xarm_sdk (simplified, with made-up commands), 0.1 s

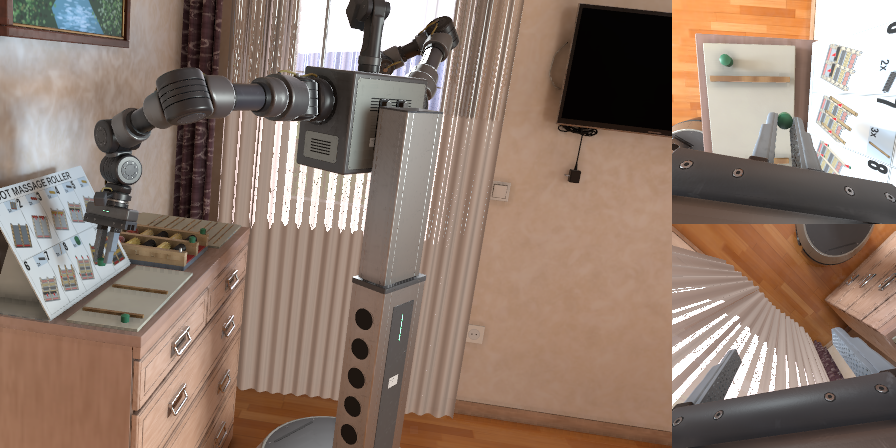R 344 -451 347, 0 0 -100, 0 100 0, 110. L 212 709 118, -10 25 -96, 92 39 1, 17. Base. Camera -1061 1475 601, 60 -76 -24, -76 -64 11
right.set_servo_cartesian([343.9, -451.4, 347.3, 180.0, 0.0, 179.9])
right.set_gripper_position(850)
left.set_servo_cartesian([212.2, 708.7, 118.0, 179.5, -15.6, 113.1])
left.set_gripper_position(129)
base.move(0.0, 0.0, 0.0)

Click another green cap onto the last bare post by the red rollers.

right.set_servo_cartesian([344.4, -451.1, 347.3, 180.0, 0.0, 179.9])
left.set_servo_cartesian([237.9, 657.9, 121.8, 180.0, -15.8, 114.5])
left.set_gripper_position(1)
